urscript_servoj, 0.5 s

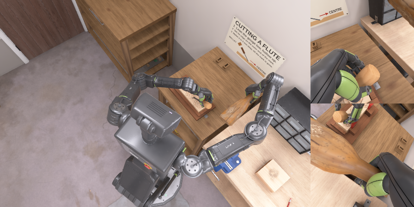R joints 104 32 -104 45 115 -91 -61, 582 -307 1096, -18 -39 -90, 21 88 -42, 0, tips 13 50 120, 21 46 123, 3 47 122, -13 47 122, -27 48 108. L joints 61 18 -67 98 54 -64 55, 472 -95 989, -23 -38 -90, -90 44 4, 32, tips 15 -21 124, 22 -69 125, 4 -68 125, -13 -64 122, -27 -65 109. Torso joints 479. Base. Camera -173 -203 2278, 33 26 -91, 59 -81 -2
servoj([1.8078, 0.5526, -1.8175, 0.7866, 2.0137, -1.5889, -1.0707]) # right
rq_move(255) # right
set_thumb([0.013, 0.050, 0.120]) # right
set_index([0.021, 0.046, 0.123]) # right
set_middle([0.003, 0.047, 0.122]) # right
set_ring([-0.013, 0.047, 0.122]) # right
set_little([-0.027, 0.048, 0.108]) # right
servoj([1.0660, 0.3188, -1.1702, 1.7142, 0.9399, -1.1211, 0.9624]) # left
rq_move(170) # left
set_thumb([0.015, -0.021, 0.124]) # left
set_index([0.022, -0.069, 0.125]) # left
set_middle([0.004, -0.068, 0.125]) # left
set_ring([-0.013, -0.064, 0.122]) # left
set_little([-0.027, -0.065, 0.109]) # left
set_torso([0.479])
set_base([0.000, 0.000, 0.0000])

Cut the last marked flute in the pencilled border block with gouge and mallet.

servoj([1.8048, 0.5394, -1.8149, 0.7561, 2.0246, -1.6133, -1.0810]) # right
rq_move(254) # right
set_thumb([0.023, 0.082, 0.099]) # right
set_index([0.018, 0.018, 0.103]) # right
set_middle([0.006, 0.038, 0.117]) # right
set_little([-0.026, 0.047, 0.108]) # right
servoj([1.0778, 0.3267, -1.1833, 1.7231, 0.9452, -1.1161, 0.9749]) # left
rq_move(210) # left
set_thumb([0.016, -0.059, 0.110]) # left
set_index([0.021, -0.048, 0.119]) # left
set_middle([0.004, -0.057, 0.121]) # left
set_ring([-0.012, -0.058, 0.120]) # left
set_base([0.000, 0.000, 0.0004])
